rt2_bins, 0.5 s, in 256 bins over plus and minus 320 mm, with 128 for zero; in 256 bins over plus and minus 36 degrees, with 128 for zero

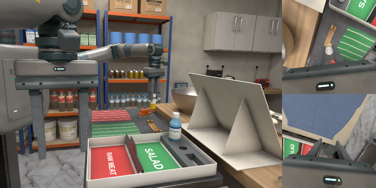R 450 -288 216, 0 0 -100, -82 -58 0, 61. L 541 432 178, 0 1 -100, -57 -82 -1, 31. Base. Camera 654 -593 387, -17 97 -18, 98 18 3

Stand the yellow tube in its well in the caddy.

0 128 128 128 128 128 128 134 143 82 134 128 128 128 202 128 128 128
